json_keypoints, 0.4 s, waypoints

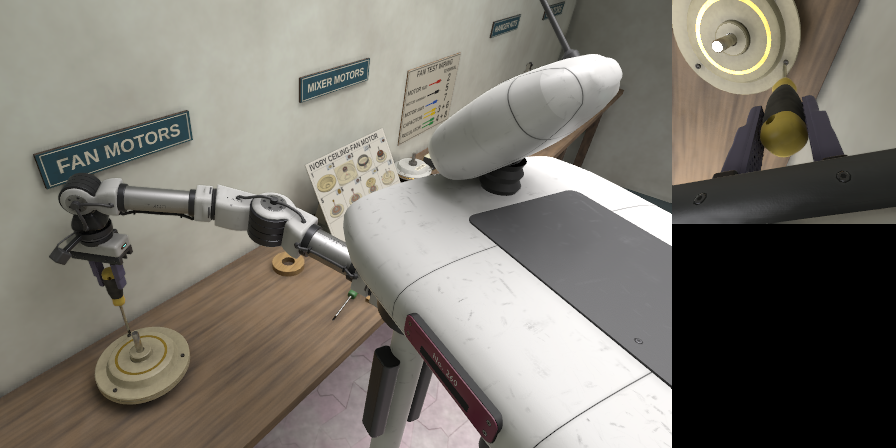R 664 532 229, -1 -2 -100, 58 81 -2, 33. Base. Camera -200 433 919, 73 -38 -57, -43 -90 5
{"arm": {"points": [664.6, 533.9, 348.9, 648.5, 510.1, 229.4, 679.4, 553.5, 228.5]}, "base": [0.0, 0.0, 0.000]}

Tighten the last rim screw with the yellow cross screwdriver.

{"arm": {"points": [664.3, 533.0, 347.1, 667.5, 510.2, 227.3, 660.8, 553.3, 226.9]}}
